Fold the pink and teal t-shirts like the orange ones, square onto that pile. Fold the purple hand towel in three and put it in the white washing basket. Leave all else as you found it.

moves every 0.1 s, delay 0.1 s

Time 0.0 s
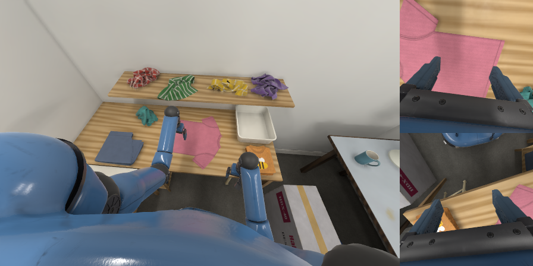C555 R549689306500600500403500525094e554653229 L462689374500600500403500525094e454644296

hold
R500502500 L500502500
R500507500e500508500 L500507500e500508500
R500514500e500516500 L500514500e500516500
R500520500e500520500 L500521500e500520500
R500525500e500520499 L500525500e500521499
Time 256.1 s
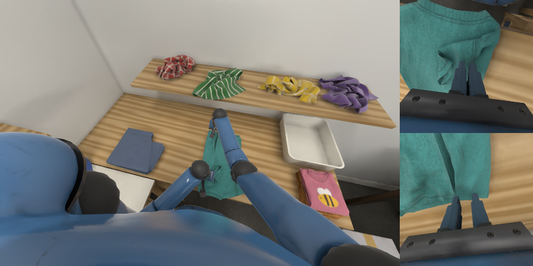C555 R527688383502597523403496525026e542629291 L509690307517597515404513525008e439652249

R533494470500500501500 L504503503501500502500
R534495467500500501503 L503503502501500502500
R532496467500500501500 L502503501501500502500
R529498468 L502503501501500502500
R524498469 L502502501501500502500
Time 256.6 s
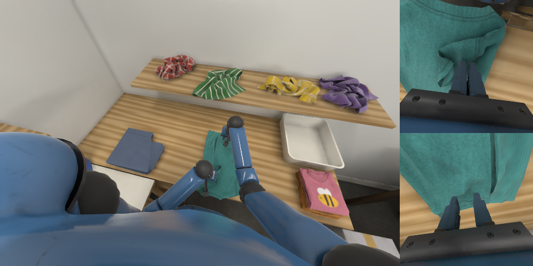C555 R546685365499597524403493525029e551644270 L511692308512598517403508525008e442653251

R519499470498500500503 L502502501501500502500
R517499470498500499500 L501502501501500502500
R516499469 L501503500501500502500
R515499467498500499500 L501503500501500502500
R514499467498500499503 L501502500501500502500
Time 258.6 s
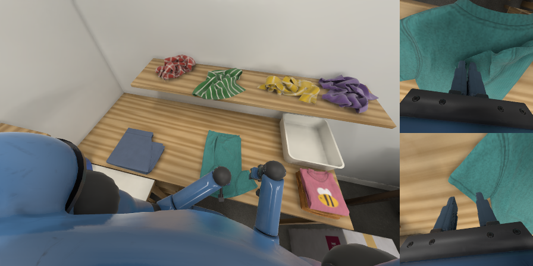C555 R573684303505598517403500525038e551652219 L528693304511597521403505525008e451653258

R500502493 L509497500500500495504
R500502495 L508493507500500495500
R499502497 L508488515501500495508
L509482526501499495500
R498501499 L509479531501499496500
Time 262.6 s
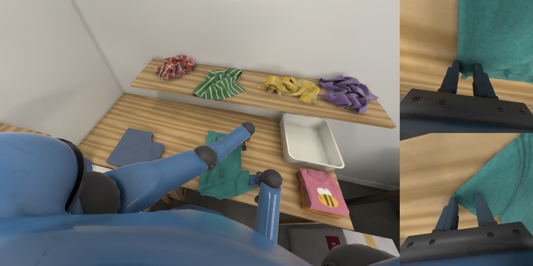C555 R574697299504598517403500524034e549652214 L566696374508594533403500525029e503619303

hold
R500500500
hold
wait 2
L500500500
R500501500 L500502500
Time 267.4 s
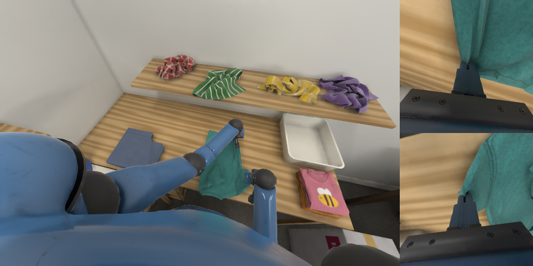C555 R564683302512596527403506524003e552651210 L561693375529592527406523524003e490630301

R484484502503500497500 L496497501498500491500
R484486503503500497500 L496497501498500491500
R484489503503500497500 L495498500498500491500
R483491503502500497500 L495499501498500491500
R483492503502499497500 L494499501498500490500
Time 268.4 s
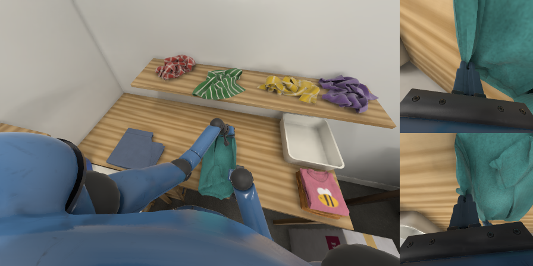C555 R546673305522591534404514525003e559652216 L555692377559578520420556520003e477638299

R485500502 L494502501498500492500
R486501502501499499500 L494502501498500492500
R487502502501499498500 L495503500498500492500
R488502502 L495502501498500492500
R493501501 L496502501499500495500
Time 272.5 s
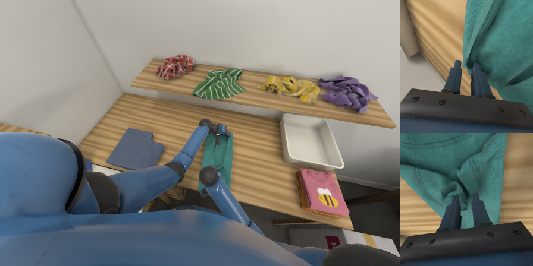C555 R516687310514594531403507525025e554653230 L547688378566572519425564519022e470641297

R498489501 L494492501501500507500
R499496500500500501500
R500500500 L500500500
hold
hold
hold
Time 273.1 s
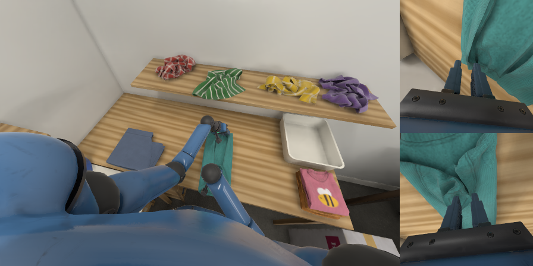C555 R516684311511594531403503525022e553653230 L545687379562576520422559520022e471641297

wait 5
R508499499499500501497 L507499499501501506497
R517499498498500502495 L514499497502501512495
R521499498498500502500 L516499497502501514500
R521499498498500502500 L515500498501501514500
R521499497498500502495 L513500498501501513500
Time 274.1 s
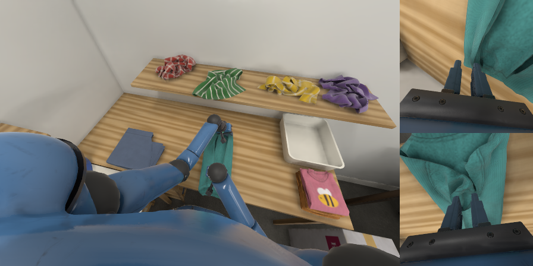C555 R522684310509595529403502525017e555653228 L550686378551584521414547522022e477638299

R521500498 L511500499501501513495
R522503498498500501500 L510502500501501514500
R524505497497500501497 L510503500500501514497
R522508498497500501500 L509506500500501514500
R517511499497500500500 L506508500500500514500
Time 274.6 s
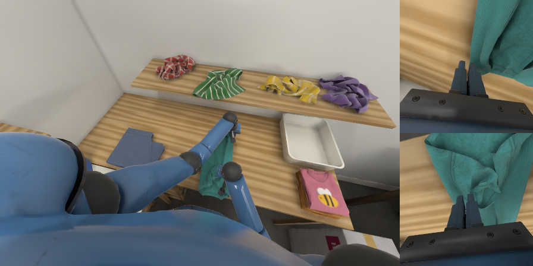C555 R534685309506597525403500524008e556653222 L557688377528594521406523524007e489629304

R509512500497500500500 L503509500501500511500
R503512501 L500508500501500508500
R500511501499500500500 L499507500501500507500
R499508501 L498505500500500506500
R497504501500500502500 L498503500500500504500
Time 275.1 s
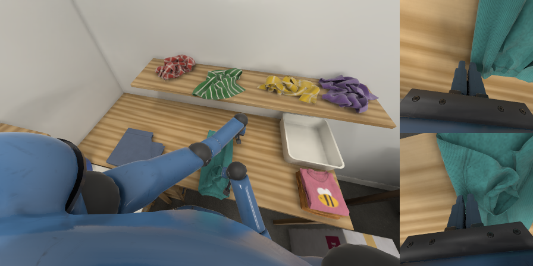C555 R539692309505598520403500524008e556653221 L558692377509597522403503525007e499619308

R493501501500500503500 L497501501
R488499502501500503500 L495500501
R484499503501500503500 L492500501
R482499503501500503500 L491500502
R480499504501500504500 L491500502
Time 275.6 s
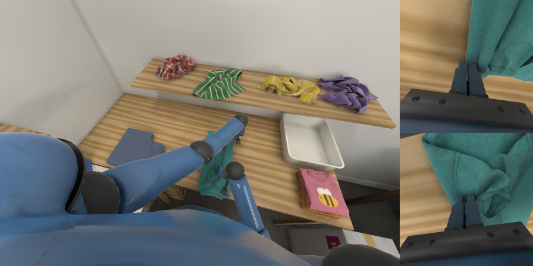C555 R533693310500598521403495524008e556653223 L555693378505597522403500525007e498619308

R480499504501500504500 L491500502
R481499503501500503500 L491500502
R482500503501500504500 L492499502500500499500
R483500503501500505500 L492500502500500498500
R483499503502500504500 L492500502499500498500
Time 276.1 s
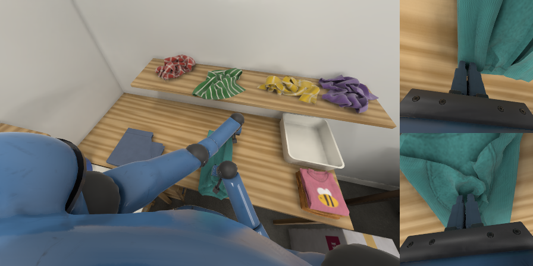C555 R523693312493597523404487524008e555653226 L550693379506597522403501525007e494623307

R483499503502500504500 L493499502499500498500
R484499503501500505500 L493500501500500498500
R485499503502500505500 L492500502500500498500
R487499502502500504500 L491499502499500497500
R490498502502500504504 L489499502499500497503
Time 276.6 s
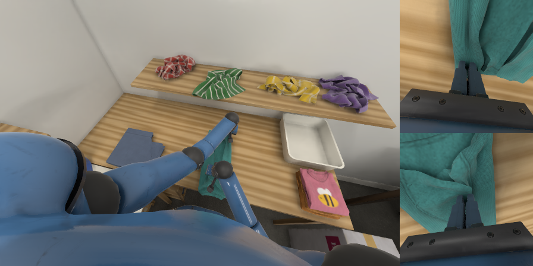C555 R515692314486596526405480524008e555653227 L547693380510597521403504525007e490626307

R493494504502501504500 L486496502500500497500
R495489506503501504507 L483492501501500496506
R497482508503500504500 L480487499501500495500
R499479509503500504500 L479484497501500495500
R500487506 L487489498
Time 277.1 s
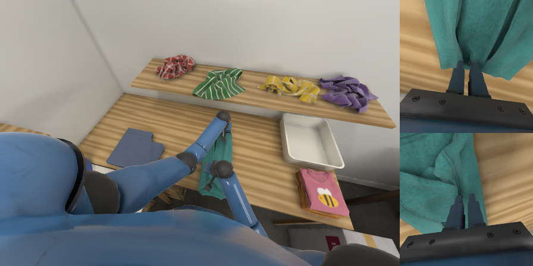C555 R511686317478593531407471523015e554653228 L537689381518596522404513525013e480635302

hold
R501500500
hold
hold
hold
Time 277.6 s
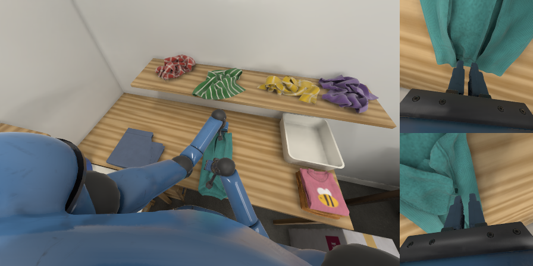C555 R511684318477592532408469523015e554653229 L535687380519596522404514525013e479636301

hold
R512499503499495496500 L492501500500505503503
R525498506498489491504 L484502500500511506504
R529498509497487489500 L482502501500513506500
R527499510497486489506 L483502501501514506506
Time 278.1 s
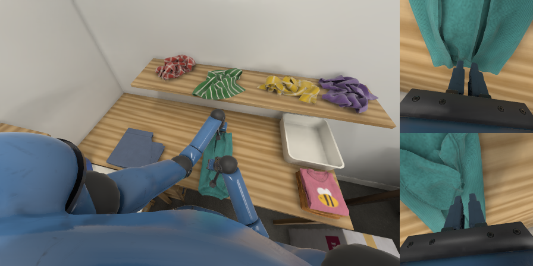C555 R518684320482594528403478514015e553653232 L531688381516597520407508535016e478636302

R526499511497486489500 L484502501501514507500
R525499512497487489500 L485501501500513507500
R522500514498487490500 L487501501500513507500
R520500515498487490504 L489501501500513507504
R518499516497487489500 L491501501500513507500
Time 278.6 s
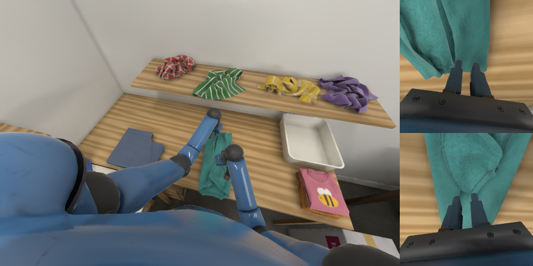C555 R530684326494598520401495491021e551652240 L523688381510598518417498556019e476636302

R515499518497487489500 L493501501500513506500
R513500520498486493500 L495501501500513505500
R511501523499485497504 L496501501500514503504
R511501525498484498500 L497501501499514502500
R511502526498484498500 L497501501499514503500
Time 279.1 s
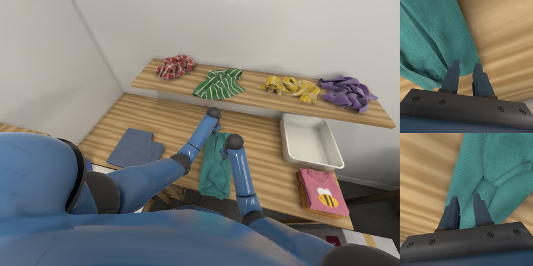C555 R539684336503599516407509465029e550650252 L520689382504599516435491575027e477635303

R511503527498485498500 L498500501499514503500
R511503528498485498504 L498501501498514502504
R511503529498484498500 L498500502498514502500
R510503528498484498500 L499500502499514502500
R508503526499485499500 L499501501499515503500
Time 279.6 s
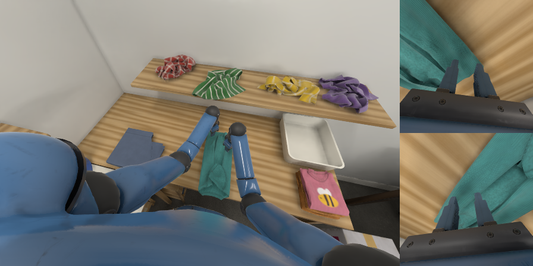C555 R546686353503599511424510435033e551644270 L518690383504599512461490592031e477633306

R507503525499485499503 L500501501499515503504
R506503523498484499500 L500500502498514502500
R505503522497484499500 L501500502497513501500
R504504522497484500500 L501501502497513501500
R503504521497484500503 L501501502497514502503
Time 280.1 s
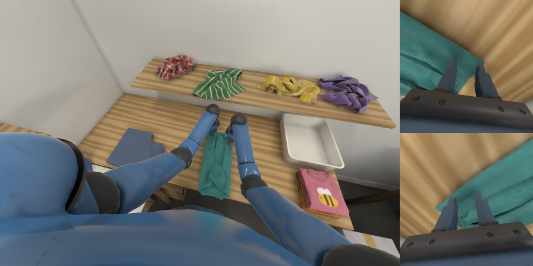C555 R549688365502600508445508417036e551637281 L518690384503600508485493599035e478631309

R502504520497484500500 L502501502497514502500
R501504520497484500500 L502501502497513501500
R500504519497484500500 L502501502497513501500
R499504517497486500500 L503501502498513501500
R499502510499491500500 L502500501499508501500
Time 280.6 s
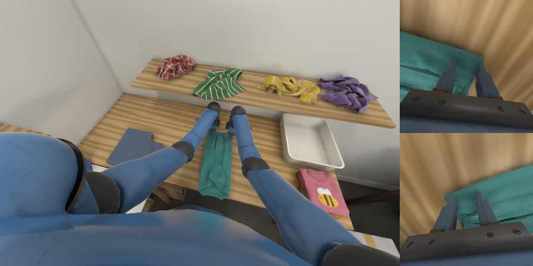C555 R550691378500600501476501403039e552621299 L519691385501600501514499599038e481625315

R499500503500497500500
hold
hold
R500500499
hold
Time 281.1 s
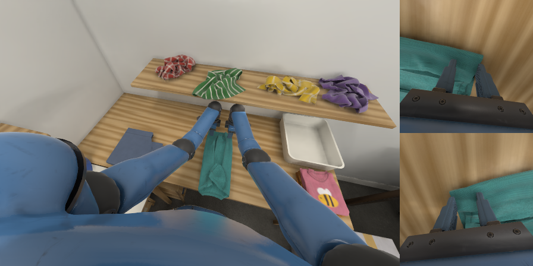C555 R550691380500600500481500402039e552620301 L520691385500600501518499598038e481624315

R500503500 L500503500
R500508500 L500507500
R499511500 L500510500499500500500
R499511500 L500512500
R499508501 L500509501
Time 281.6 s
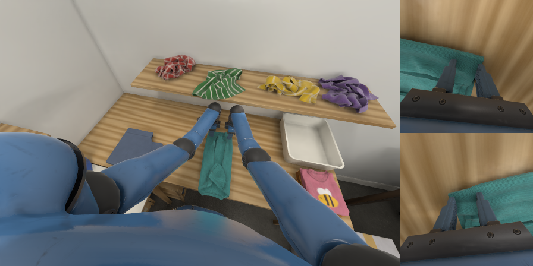C555 R550694379500600500481500402039e552619301 L520694385500600500518500598038e482623316

R500504501
hold
R500500499500500499503 L500500499
R500500499500500499503
R500500500500500500503
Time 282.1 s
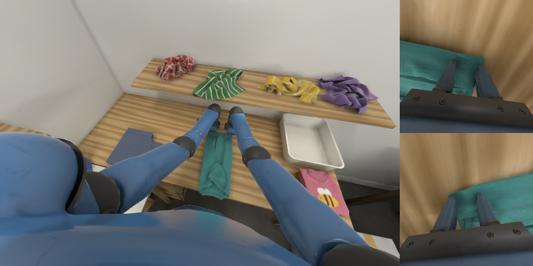C555 R550696380501600500481500402040e551617302 L520696385500600500518500598038e482622317

R500500500500500500497
hold
hold
hold
hold
hold
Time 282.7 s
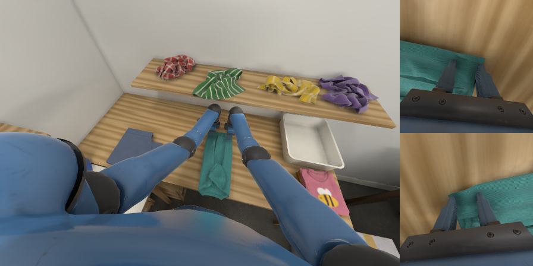C555 R550696380501600500481500402038e551617302 L520696385500600500518500598038e482622317

R500501500
R500502500500500500503 L500501500
L500502500
hold
R500502500
L500502500
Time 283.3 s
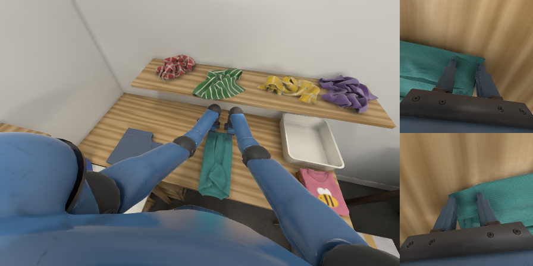C555 R550697380501600500481500402041e552617303 L520697386500600500518500598038e482622317

R500501499500500500497
hold
R500502500
R500502500500499501509
R500502500
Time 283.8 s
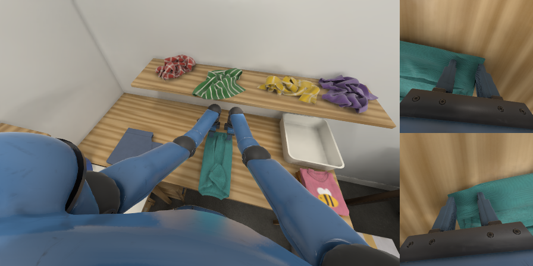C555 R550697380501600500481500402038e552617303 L520697386500600500518500598038e482622317

R500503500500500500500 L500502500
R500502499500501500495 L500502499500500500495
R500502497 L499502498
R499503497 L499503497
R499503496 L499502496
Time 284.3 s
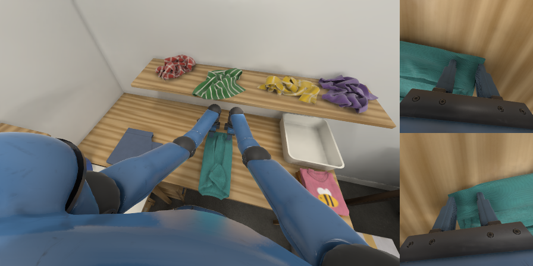C555 R550697379500600501481500402040e552618302 L520697385500600500518500598036e482623316

R499503495499500500505 L499502496500500500495
R499503496499500500495 L499502496
R499503496 L499502496500500500495
R500503496 L500502496
R500503495 L500502497500500500495
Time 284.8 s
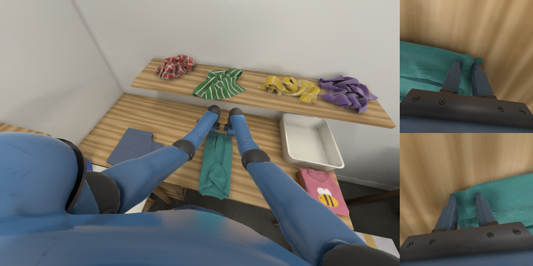C555 R549697378500600500481500402035e552620300 L519697383500600500518500598024e481625314

R499504495 L499502496
R499503495500500500495 L499502496500500501495
R499503494 L499502496
R500504496500500500495 L499503497499500500495
R500503497 L499502498
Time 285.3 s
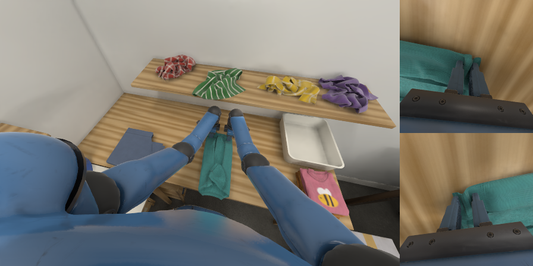C555 R549697376500600500481500402024e551623298 L519697382500600500518500598016e481627313

R500503498499500500495 L499502499500500500497
hold
R500504499500500500495 L500503500500500500497
R500503499
R500503499499500500497
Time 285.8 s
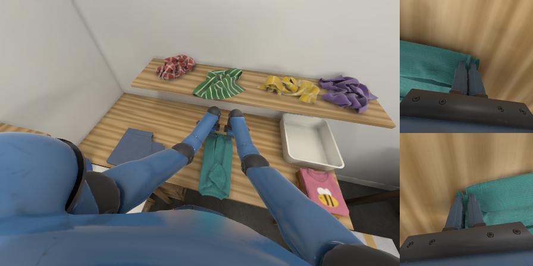C555 R549697376500600500481500402012e551624297 L519697381500600500518500598007e480627312

L500504499
R500503500500500500497 L500504499499500500497
L499504499499500500505
R500503499500500500497 L499504500499500500505
hold
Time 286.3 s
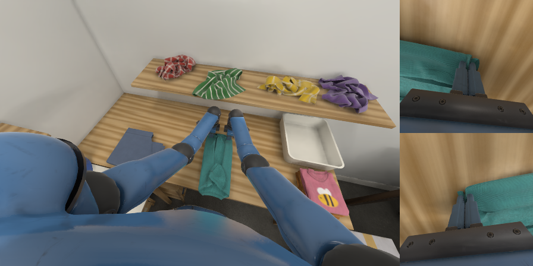C555 R549697376500600500481501402006e551624297 L519697381500600500518500598005e480627313

L499504499500500501500
hold
hold
R501503499499500500505
hold
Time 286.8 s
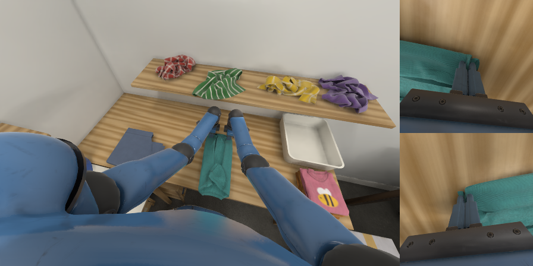C555 R549697376500600501481501402005e551624297 L519697381500600500518500598006e480627313

hold
R500494498506500499500 L499494498505500499500
R500485497511499498500 L499485497511500498500
R499479494514499497500 L499479494514500497500
R499476492515500497500 L499476492514500497500
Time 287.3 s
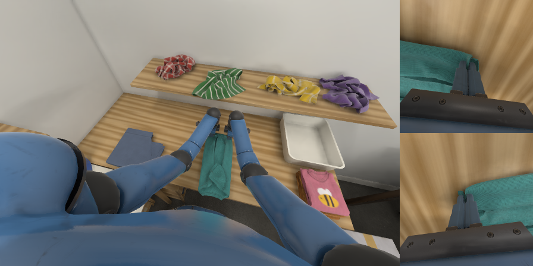C555 R548691374503599514482514403005e551634286 L519692379503599513518486597005e476636302

R499477491512500498500 L498476491512500498500
R499477491509500498500 L498477491510500499500
R498478490508500499500 L498479491508500499500
R497479488508500499500 L498479489507500498500
R498479486508500498500 L497478487508500499500
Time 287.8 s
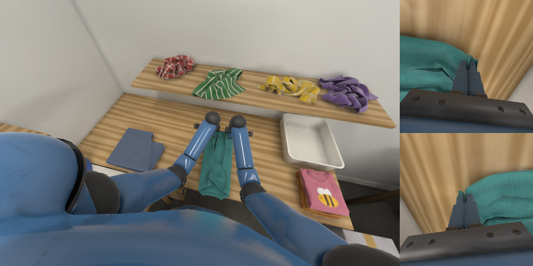C555 R548680369505595531483532407005e550641274 L518680375506595530518469593005e472642293

R498479485508500498500 L497479485508500499500
R497480484507500499500 L497481484508500499500
R496482484507500499500 L497483484507500499500
R496484484506500499500 L497484483506500499500
R497486483504500499500 L497485482504500499500
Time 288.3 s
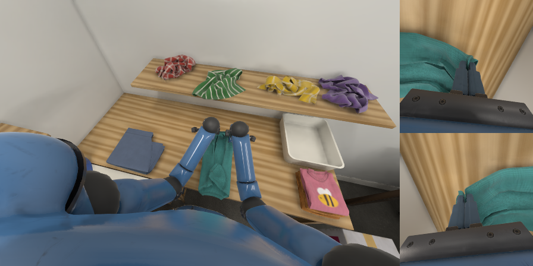C555 R546668360508589545484546413005e550648260 L516669366509589545517454587005e467648281

R497487481503500499500 L496486481503500499500
R496487479503500499500 L496487480503500499500
R496487478503500500500 L496487478503500500500
R495488477503500500500 L496488477503500500500
R495489475503501499500 L495489476503500499500
